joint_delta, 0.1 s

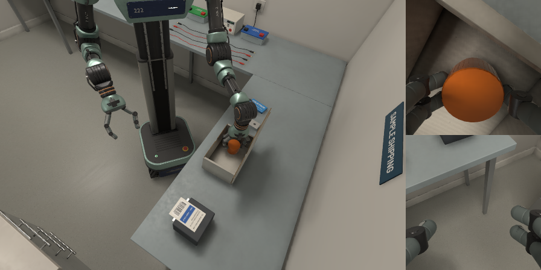R joints -23 13 127 18 -59 82, 448 -230 170, 68 18 -71, 26 -97 0, 78, tips 0 -48 145, 12 47 147, -12 47 147. L joints 30 -1 57 -1 -86 -110, 574 227 46, 1 0 -100, 35 94 0, 51, tips 0 35 145, 12 -33 146, -12 -33 146. Torso joints 881. Base. Camera 1029 -156 882, -53 25 -81, 33 94 7

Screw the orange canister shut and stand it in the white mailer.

R501500499500500500501t500500500i500500500m500500500 L500500499500501500485t500483496i500513497m500513497
